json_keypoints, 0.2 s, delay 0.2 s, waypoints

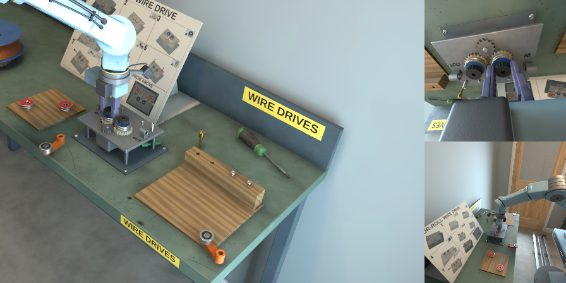R 625 78 91, -2 1 -100, -7 100 1, 24. Base. Camera -2 -619 707, 68 44 -59, 62 -77 14
{"arm": {"points": [627.6, 76.9, 211.4, 627.0, 56.0, 91.2, 623.9, 100.2, 91.7]}, "base": [0.0, 0.0, 0.000]}

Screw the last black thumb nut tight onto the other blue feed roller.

{"arm": {"points": [622.5, 78.3, 210.4, 615.5, 69.2, 90.5, 624.0, 87.8, 90.4]}}
